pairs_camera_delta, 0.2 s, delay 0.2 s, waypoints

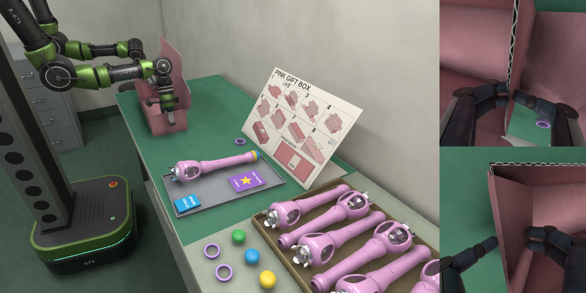R -223 -112 1144, -11 62 78, -38 -75 54, 40, tips 0 -29 129, 12 28 131, -12 28 130. L -339 -306 1414, 39 80 45, -38 -31 87, 0, tips 0 7 127, 12 -6 130, -12 -6 130. Base. Camera 628, 0 -81 -58

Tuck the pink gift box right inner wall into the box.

R: position x=+2 y=+25 z=+13 rotation rx=-9.9 ry=+2.4 rz=-3.4 grip=-13 thumb thumb_x=+0 thumb_y=+8 thumb_z=-3 index index_x=+0 index_y=-5 index_z=-2 middle middle_x=+0 middle_y=-5 middle_z=-1 | L: position x=-1 y=+2 z=+1 rotation rx=-0.7 ry=-0.7 rz=+0.9 thumb thumb_x=+0 thumb_y=-2 thumb_z=+1 index index_x=+0 index_y=+8 index_z=-6 middle middle_x=+0 middle_y=+6 middle_z=-2 | base forward=+0 left=+1 turn_left=+0.0
